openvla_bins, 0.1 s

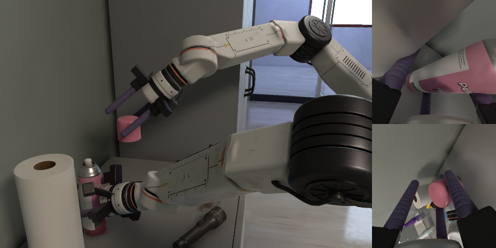R -158 -5 824, -77 61 18, 27 7 96, 64. L -252 196 815, -84 23 49, -9 -95 29, 80. Camera 533, 0 -94 -34

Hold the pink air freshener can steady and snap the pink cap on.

114 133 116 128 121 125 134 128 128 128 128 128 128 155
